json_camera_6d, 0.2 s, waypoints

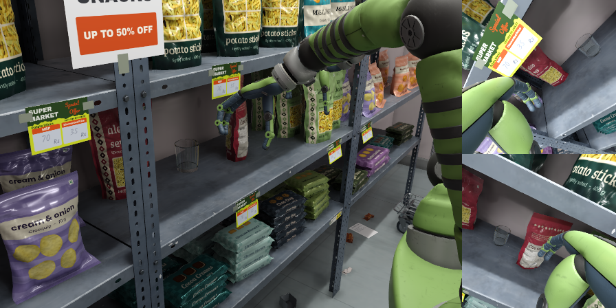R 235 -157 1294, -25 89 38, -75 -42 50, 118, tips 15 -28 141, 23 110 144, 6 110 144. L 32 -41 995, -30 95 11, 85 32 -42, 98, tips 15 16 143, 23 -97 144, 6 -97 144. Camera 1491, 1 -93 -38
{"right": {"position": [0.235, -0.157, 1.294], "rotation": [-0.610, 0.156, -0.777, -0.752, -0.425, 0.505], "gripper": 0.118, "thumb": [0.015, -0.028, 0.141], "index": [0.023, 0.110, 0.144], "middle": [0.006, 0.110, 0.144]}, "left": {"position": [0.032, -0.041, 0.995], "rotation": [0.433, 0.036, 0.901, 0.849, 0.319, -0.421], "gripper": 0.098, "thumb": [0.015, 0.016, 0.143], "index": [0.023, -0.097, 0.144], "middle": [0.006, -0.097, 0.144]}}

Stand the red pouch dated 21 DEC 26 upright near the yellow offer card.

{"right": {"position": [0.186, -0.143, 1.334], "rotation": [-0.689, -0.128, -0.713, -0.514, -0.607, 0.606], "gripper": 0.118, "thumb": [0.015, -0.028, 0.141], "index": [0.023, 0.110, 0.144], "middle": [0.006, 0.110, 0.144]}, "left": {"position": [-0.008, -0.002, 1.075], "rotation": [0.443, 0.354, 0.824, 0.703, 0.434, -0.564], "gripper": 0.098, "thumb": [0.015, 0.016, 0.143], "index": [0.023, -0.097, 0.143], "middle": [0.006, -0.098, 0.144]}}
